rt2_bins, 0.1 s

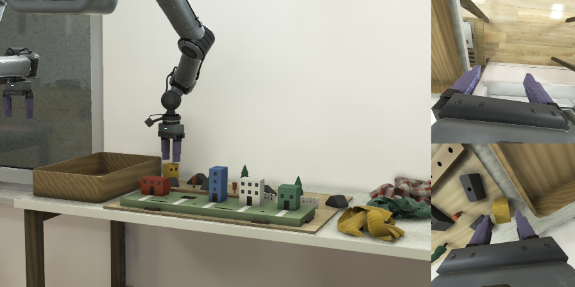R 466 -119 98, 0 0 -100, 43 90 0, 50. L 300 420 239, 0 0 -100, 11 99 0, 94. Base. Camera -1746 -1240 517, 91 39 -15, 40 -92 1

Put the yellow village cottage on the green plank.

0 127 127 118 128 128 128 118 128 128 128 128 128 128 0 128 128 128
